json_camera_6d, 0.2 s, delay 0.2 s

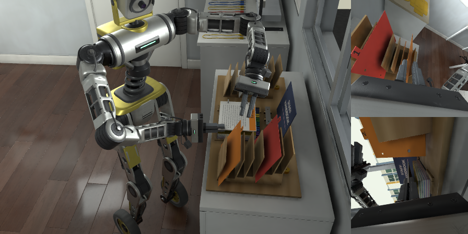R 181 42 1477, 100 -1 -6, 4 83 55, 3. L 242 -13 1299, -25 96 -13, -97 -25 -2, 14. Base. Camera 1894, -5 -78 -62
{"right": {"position": [0.181, 0.042, 1.477], "rotation": [-0.040, 0.554, -0.831, 0.040, 0.832, 0.553], "gripper": 0.003}, "left": {"position": [0.242, -0.013, 1.299], "rotation": [0.056, -0.123, -0.991, -0.967, -0.253, -0.023], "gripper": 0.014}, "base": [0.000, 0.000, 0.000]}

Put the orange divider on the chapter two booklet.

{"right": {"position": [0.181, 0.042, 1.477], "rotation": [-0.040, 0.552, -0.833, 0.041, 0.834, 0.551], "gripper": 0.000}, "left": {"position": [0.242, -0.009, 1.303], "rotation": [0.082, -0.119, -0.990, -0.960, -0.277, -0.046], "gripper": 0.014}, "base": [0.000, 0.000, 0.000]}
